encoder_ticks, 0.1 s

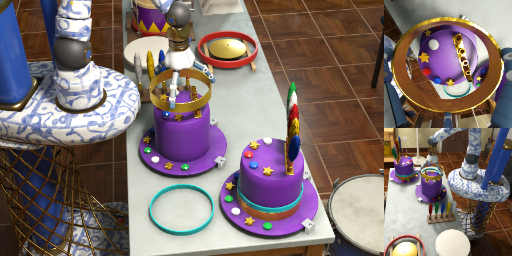R joints -81 21 -79 133 29 47 14, 366 55 249, 0 0 -100, 84 -54 0, 142, tips 0 -103 132, 88 51 134, -88 51 134. Torso joints 586. Base. Camera 685 -1323 1260, -16 75 -64, 98 19 -2
1130,2289,1146,3559,2379,2584,2212,142,0,-103,132,88,51,134,-88,51,134,586,0,0,2048

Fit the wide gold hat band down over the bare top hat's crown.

1149,2296,1168,3563,2391,2573,2203,142,0,-96,136,81,47,139,-79,46,140,586,0,0,2048
